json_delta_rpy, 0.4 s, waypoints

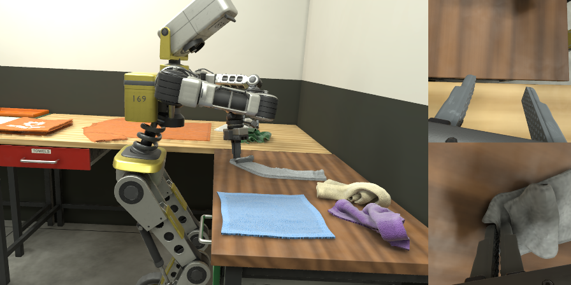R 292 78 814, 10 -17 -98, 49 -85 20, 5. L 368 291 919, -10 -46 -88, -98 22 0, 55. Base. Camera 134 -1266 1184, 5 97 -22, 100 -4 5

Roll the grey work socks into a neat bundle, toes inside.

{"right": {"position": {"x": 3.6, "y": -5.4, "z": 14.5}, "rotation": {"roll": 3.1, "pitch": 1.9, "yaw": 0.0}, "grip": 0.05}, "left": {"position": {"x": 0.2, "y": -0.1, "z": 0.0}}, "base": {"forward": -0.1, "left": 0.0, "turn_left": 0.0}}
